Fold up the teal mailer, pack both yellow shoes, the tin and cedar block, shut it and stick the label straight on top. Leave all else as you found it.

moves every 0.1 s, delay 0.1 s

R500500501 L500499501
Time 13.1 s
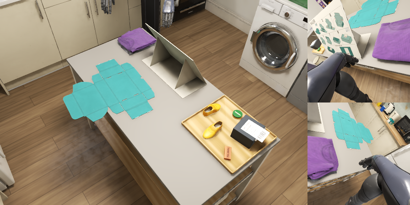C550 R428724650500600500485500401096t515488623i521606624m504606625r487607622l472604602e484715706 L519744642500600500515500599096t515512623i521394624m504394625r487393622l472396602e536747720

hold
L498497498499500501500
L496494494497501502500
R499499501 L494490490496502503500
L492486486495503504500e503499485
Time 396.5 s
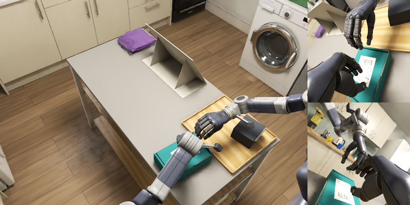C550 R557734401439569461439428466048t515516624i521579625m504578626r488576622l472580610e656674399 L535734379499600490489490401038t515480625i521427626m504426626r488429622l471424609e480698300

R534476489r499507500l500505500e528479486 L484477467r500489500e486494476
R537479489e527480483 L483479465r500495500l501497500e486495472
R537479489e526480482 L484479464l500497500e487494471
R537479488e524479480 L484479463
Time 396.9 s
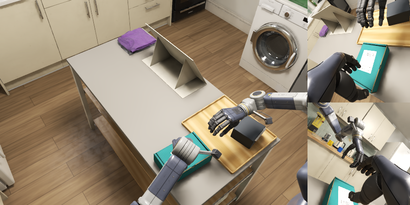C550 R572724397439569461439428467060t515510624i521584625m504584625r487585622l472587610e669664391 L529724365499600490489490401060t515490624i521416626m504416626r488416622l473415609e474695288

R534480489 L484480466
R521487493 L490488479
hold
L500500500
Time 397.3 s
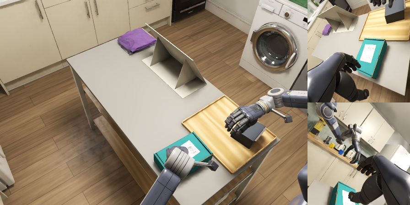C550 R584717393439569461439428467060t515509624i521584625m504584625r487585622l472587610e676658385 L524717353499600490489490401060t515491624i521416626m504416626r488415622l473413609e472694280

hold
hold
hold
R501499497 L500499497
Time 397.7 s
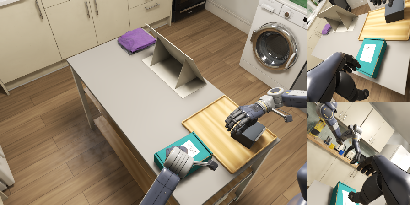C550 R583717394439569461440428467060t515509624i521584625m504584625r487585622l472587610e675658385 L524717354499599490489490401060t515491624i521416626m504416626r488415622l473413609e472694280

R501499498 L500499498
L500499499
hold
hold
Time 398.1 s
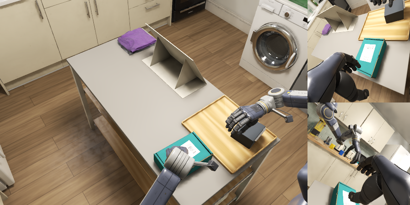C550 R584717394439569461440428467060t515509624i521584625m504584625r487585622l472587610e676658385 L524717354499599490489490401060t515491624i521416626m504416626r488415622l473413609e472694280

hold
hold
hold
hold
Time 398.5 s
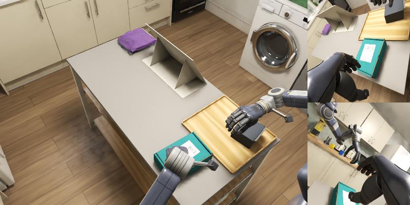C550 R584717394439569461440428467060t515509624i521584625m504584625r487585622l472587610e676658385 L524717354499599490489490401060t515491624i521416626m504416626r488415622l473413609e472694280

hold
hold
hold
hold
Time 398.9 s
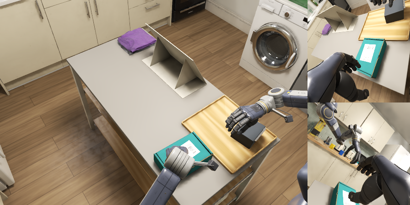C550 R583717394439569461440428467060t515509624i521584625m504584625r487585622l472587610e676658385 L524717354499599490489490401060t515491624i521416626m504416626r488415622l473413609e472694280

done
